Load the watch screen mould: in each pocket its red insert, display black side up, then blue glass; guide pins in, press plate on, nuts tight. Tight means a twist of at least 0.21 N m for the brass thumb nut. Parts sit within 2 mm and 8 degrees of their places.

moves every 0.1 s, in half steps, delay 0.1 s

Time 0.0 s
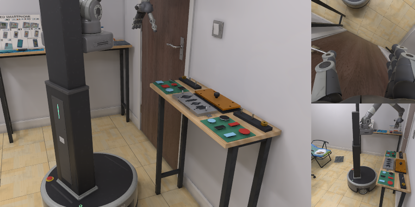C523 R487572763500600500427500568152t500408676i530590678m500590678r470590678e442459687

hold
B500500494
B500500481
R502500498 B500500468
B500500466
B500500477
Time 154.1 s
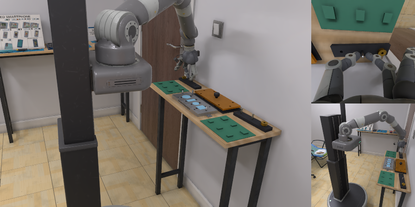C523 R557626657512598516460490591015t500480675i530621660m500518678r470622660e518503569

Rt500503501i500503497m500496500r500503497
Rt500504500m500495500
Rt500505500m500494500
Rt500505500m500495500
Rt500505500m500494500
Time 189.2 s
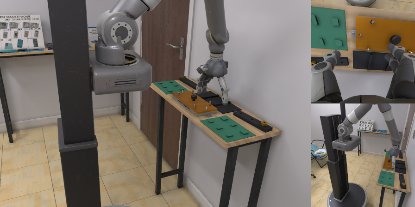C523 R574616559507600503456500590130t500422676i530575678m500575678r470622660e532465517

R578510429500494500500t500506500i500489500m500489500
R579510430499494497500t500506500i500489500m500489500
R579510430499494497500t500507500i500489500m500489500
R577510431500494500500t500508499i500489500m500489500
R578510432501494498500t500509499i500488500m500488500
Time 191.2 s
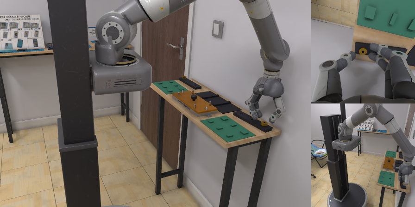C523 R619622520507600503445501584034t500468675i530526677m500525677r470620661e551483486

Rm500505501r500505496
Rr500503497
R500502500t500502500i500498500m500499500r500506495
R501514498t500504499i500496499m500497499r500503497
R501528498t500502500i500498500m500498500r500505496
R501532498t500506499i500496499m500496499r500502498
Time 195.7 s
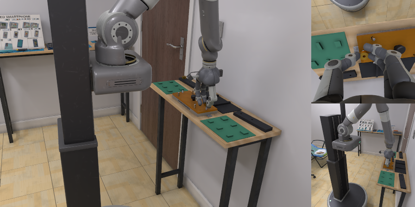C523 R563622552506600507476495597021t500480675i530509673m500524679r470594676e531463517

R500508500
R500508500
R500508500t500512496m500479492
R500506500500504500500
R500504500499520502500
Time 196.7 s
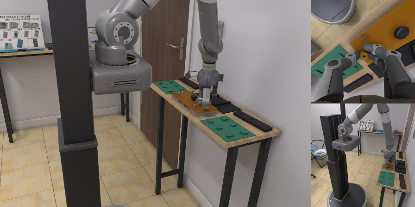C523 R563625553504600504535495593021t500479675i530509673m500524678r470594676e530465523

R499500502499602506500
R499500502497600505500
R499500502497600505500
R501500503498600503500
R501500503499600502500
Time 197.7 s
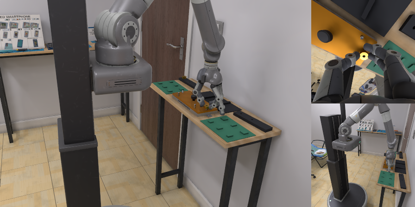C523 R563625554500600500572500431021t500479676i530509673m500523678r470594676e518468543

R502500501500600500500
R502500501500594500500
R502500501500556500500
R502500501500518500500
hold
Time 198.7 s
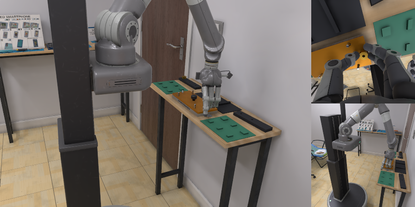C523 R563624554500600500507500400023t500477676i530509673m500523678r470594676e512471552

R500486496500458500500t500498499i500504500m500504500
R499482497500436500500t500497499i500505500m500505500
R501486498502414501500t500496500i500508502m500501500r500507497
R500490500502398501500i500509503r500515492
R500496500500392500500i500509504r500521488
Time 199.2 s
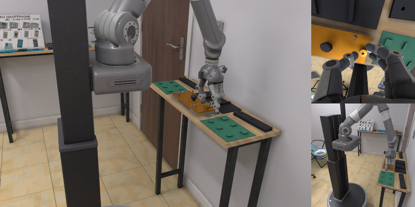C523 R563621553500600500561500421031t500473676i530516674m500527678r470597675e514466545

R502498501500392500500i500507503r500517489
R502500501500392500500i500505502r500512492
R500500500500392500500t500499500r500509494
R500500500500392500500i500502500r500506496
R499500502500392500500r500506495
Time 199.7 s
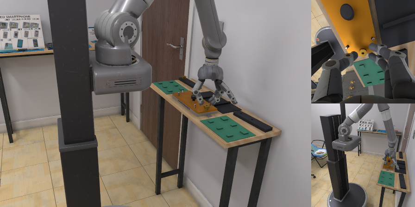C523 R563621553500600500599500515031t500472676i530525678m500527678r470620661e521464535

R499500502499392502500i500501500
R500500500499400502500
R500500500500440500500
hold
hold
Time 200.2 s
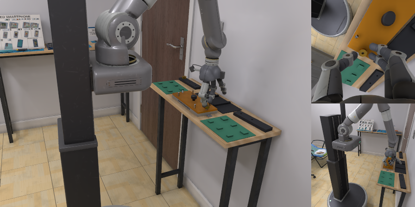C523 R563621554500600500558500581032t500472676i530525678m500527678r470625657e526464527

R500500500500500500500
R501500498
hold
R498500499500494500500t500504500i500497500m500495500
R498500499500454500500t500511500i500490500m500488500
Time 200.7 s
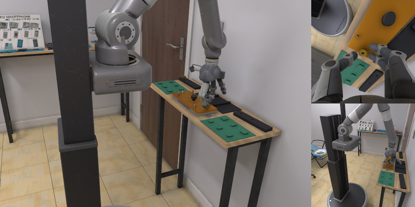C523 R563621554500600500558500582031t500472676i530525678m500526678r470625657e526464527

R500498500500412500500t500507498i500495499m500494498r500498502
R500500500502394501500t500502500i500498500m500497500r500500501
R500500500500392500500t500504500i500496500m500496500
R500500500500392500500t500508497i500493498m500492498r500498502
R497500501500392500500t500501500i500498500m500498500r500499500e520506470
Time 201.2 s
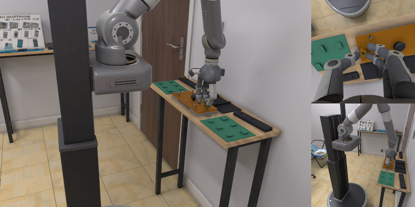C523 R563621554500600500475500597015t500479675i530518678m500518678r470624657e531464520

R499500497500392500500t500504499i500497499m500496499
R501502498500400500500t500512496i500491497m500490497r500499501
R500508500500440500500t500500501i500500501m500499500r500504497
R500514500500488500500t500508497i500493498m500493498r500502498
R499510502500544500500t500495503i500504502m500506502r500505496
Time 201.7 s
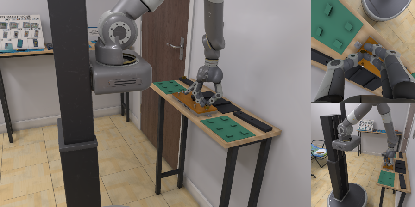C523 R563622553500600500413500550000t500488673i530512676m500510676r470621660e536466512

R499508502500592500500t500494504i500503502m500506503
R499508502499612502500t500493504m500508503
R500508500499614502500t500492504m500508503r500504496
R501510498500612500500t500491504m500508503
R499510497500614500500t500491504m500508503
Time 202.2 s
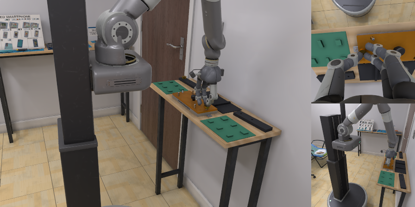C523 R563621554500600500482500598001t500487674i530514678m500512677r470623659e532465519

R498510499502614501500t500490505r500504496
R499510497500614500500t500489505m500509504
R498512496500614500500m500508503
R497512498500612500500t500488504m500499500e478506543
R497512498500614500500t500488504m500495498e477508544
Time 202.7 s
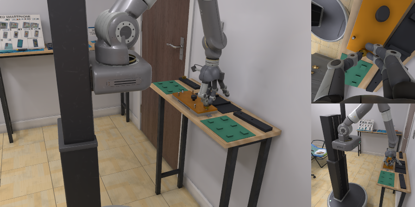C523 R564621554500600500578500563011t500486675i530515678m500520680r470622659e526464528

R497512498500614500500e478510543
R494512499500612500500t500487505
R494512499500612500500r500504496
R495512501500614500500
R494512503498614499500t500486505
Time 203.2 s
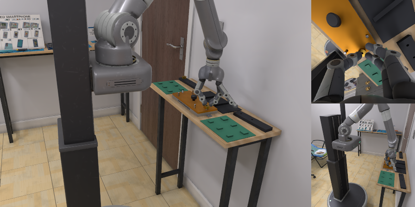C523 R564621553499600500593501462008t500485675i530515678m500516678r470622659e520465538

R494512503498614499500
R495512504498612499500
R497512505498612499500t500485505
R497514505498612499500
R499514506498614499500t500485504
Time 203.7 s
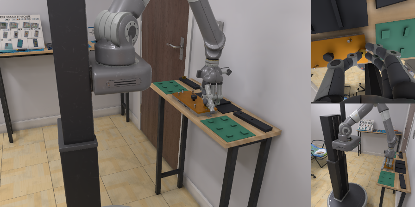C523 R563621552500600500512501401008t500485675i530515678m500515678r470622659e511468550

R501514505498614499500
R502514504498614499500t500484505
R504512505497612501500t500484505
R504512505499612502500
R504512505500606500500
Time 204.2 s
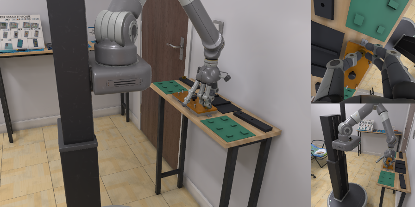C523 R562621553500600501419500441009t500484675i530515678m500515678r470622659e502475562

R506506501498566499500
R507498500497516501500
R506496501499458502500t500497501
R503494499500412500500t500509497
R501496498500394500500t500512497
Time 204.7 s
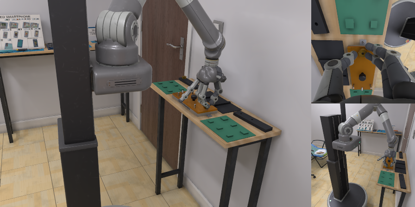C523 R563621553500600500411500454021t500472679i530515678m500515678r470622659e498479566

R501500498500390500500t500509497
R500500500500388500500
R500498500500390500500
R500498500502390501500
R502500501502392501500t500501500
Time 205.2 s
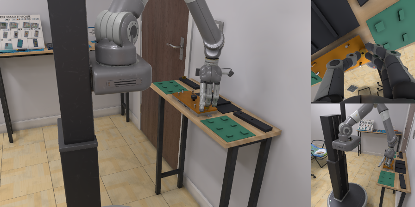C523 R563621553500600500497500400010t500482676i530515678m500515678r470622659e507470554

R502500501500390500500
R500500500500390500500
R500500500500390500500
R500500500500390500500
R500500500500392500500
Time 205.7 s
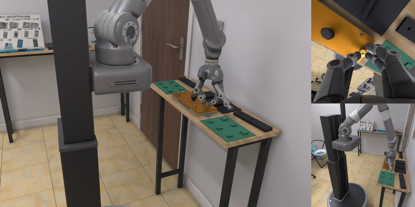C523 R563621553500600500586500450010t500482676i530515678m500515678r470622659e516466543

R500500500499392502500
R500500500499392502500
R500500500502390501500
R500500500502390501500
R500500500500392500500
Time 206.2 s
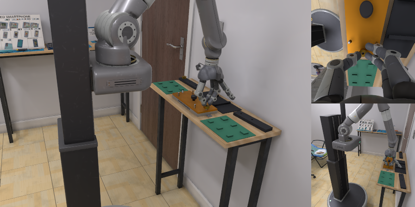C523 R563621553500600500586500551010t500483676i530515678m500515678r470622659e523464532

R497500501500392500500
R497500501500390500500
R498500499500390500500
R499500497500392500500
R500500500500392500500
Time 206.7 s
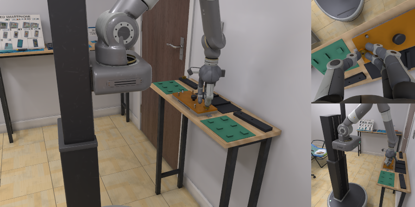C523 R563621554500600500497500600010t500483676i530515678m500515678r470622659e529464522

R500500500500390500500
R500500500500390500500
R499502497499400502500
R500502500500438500500
hold
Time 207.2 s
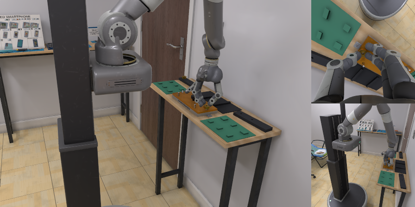C523 R563621553500600500415500552010t500483676i530515678m500515678r470622659e535466512

R499498502500498500500
hold
hold
R500508500
R500516500500508500500
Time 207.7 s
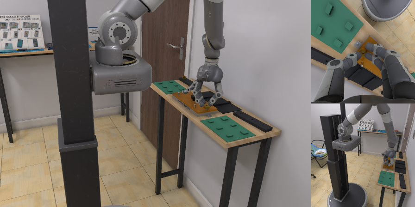C523 R563621553500600500413500549010t500483676i530515678m500515678r470622659e536466512

R500512500500548500500
R501508498500590500500
R500508500500608500500
R501506498500612500500
R501506498499614502500
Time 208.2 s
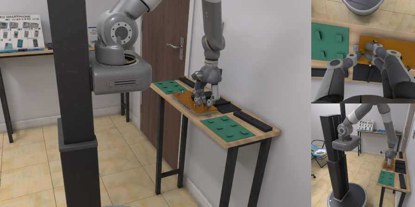C523 R563622554500600500462500593009t500482676i530515678m500515678r470622659e533466517

R501508498499612502500
R501508498500612500500m500500501e476500546
R499506497498612499500t500501499e476500546
R499506497497612501500
R501508498500612500500
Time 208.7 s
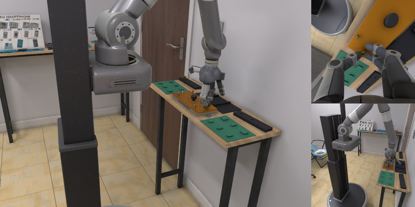C523 R563622554500600500563500578009t500483676i530515678m500515678r470622659e527465527

R499508497500612500500
R498508496499612502500t500501500
R499508497499612502500
R498508496500612500500
R497508498500612500500
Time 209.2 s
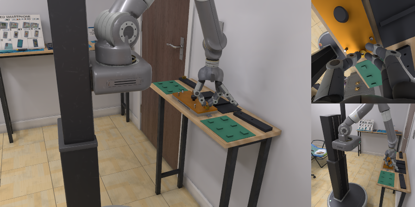C523 R564622553500600500598500482009t500483676i530515678m500514678r470622659e521465537

R497508498499612502500m500501501
R497508498499612502500
R498508499499612502500m500501502
R497508501499612502500e465524553
R497508501498612499500m500502502e462526554
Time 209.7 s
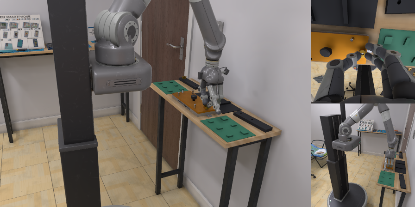C523 R564622553500600500532500405008t500483676i530515678m500514678r470622659e514468547

R497508501498612499500e467526550
R497508501500610500500t500501501e469528547
R497508501500612500500t500500501m500502501
R497508501500612500500
R499508502500612500500
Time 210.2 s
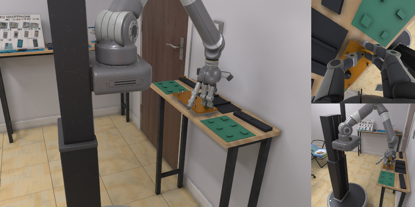C523 R563622553500600500432500426008t500484676i530515678m500515678r470622659e503475561

R499508502500604500500m500502501
R499502502500564500500
R499494502500514500500
R500494500500456500500t500498500
R499496497500412500500t500499500m500500499
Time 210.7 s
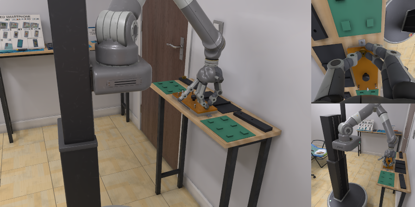C523 R563621553500600500404500471010t500484676i530515678m500516679r470622659e497481568

R501498498500394500500m500499499
R503498499502390501500
R500498500502388501500
R500500500500390500500m500499500
R500500500500390500500
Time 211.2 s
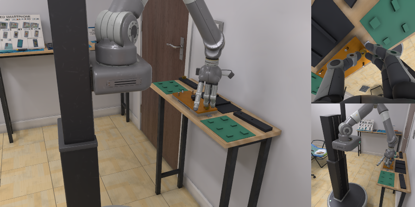C523 R563621553500600500476500403010t500483676i530515678m500516678r470622659e506472557

R502500501500390500500
R503500499500390500500
R501500498502392501500
R500498500502392501500
R500500500500392500500
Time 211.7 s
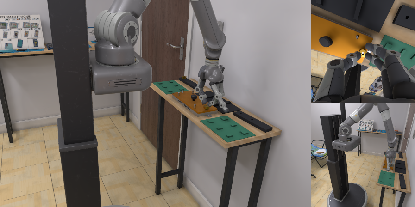C523 R563621553500600500573500432009t500483676i530515678m500515678r470622659e514466545

R499500502500390500500
R499500502500390500500
R500500500500392500500
R500500500499392502500
R500500500499390502500
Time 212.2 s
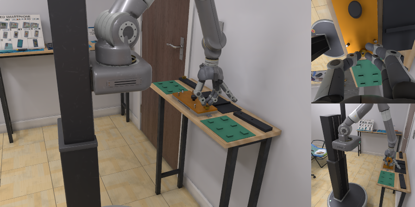C523 R563621553500600500595500532009t500483676i530515678m500515678r470622659e521464535

R500500500500390500500
R498500499502392501500
R498500499502392501500
R500500500500390500500
R500500500500390500500
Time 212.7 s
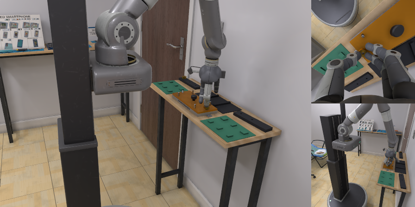C523 R563621554500600500518500598009t500483676i530515678m500515678r470622659e528464524

R498500499500392500500
R498500499500392500500
R498500499500390500500
R500500500500398500500
R500500500500438500500
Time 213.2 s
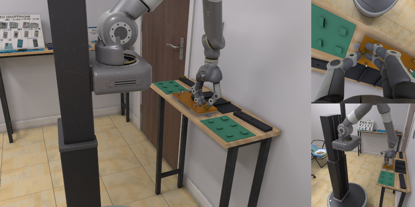C523 R563621553500600500423500564009t500483676i530515678m500515678r470622659e534466515

R500500500500480500500
hold
hold
R500508500
R500514500500508500500
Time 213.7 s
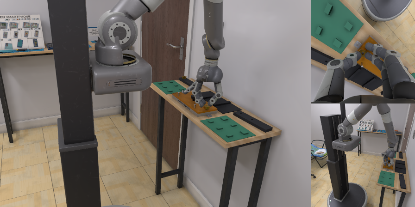C523 R563621553500600500413500549009t500483676i530515678m500515678r470622659e536466512

R500512500500548500500
R503510499500590500500
R504510498500608500500m500502502
R504510498500612500500
R502510497497614501500m500503502e479500548
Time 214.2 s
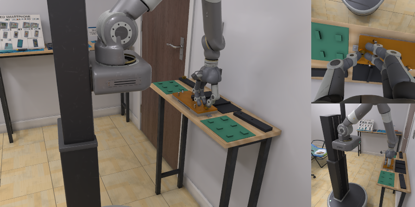C523 R563622554500600501462499592008t500483676i530515678m500514677r470622659e533466517

R502510497497614501500e476500549
R502510497498614499500m500503503e479502544
R500510496500612500500t500500499e480504542
R500510496499612502500m500504503e480506542
R500510496497612501500
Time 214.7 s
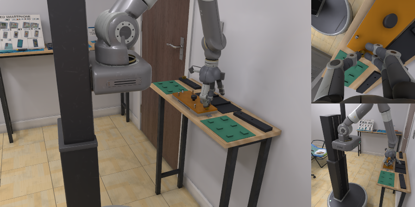C523 R563622554500600501563499578007t500483676i530515678m500513677r470622659e527465528

R499510495497612501500m500505503
R499510495499612502500t500500501
R499510495499612502500
R496512495499614502500m500506504
R495510497499614502500
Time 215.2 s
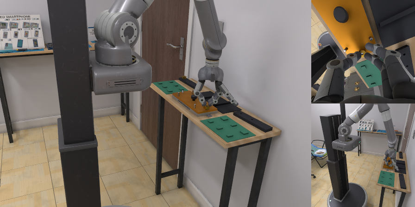C523 R564622554501600500598499483007t500483676i530515678m500513677r470622659e521465538

R495510497499612502500m500507504
R495512497499612502500
R497512498499612502500m500507503
R497512498499612502500
R496512500502612501500
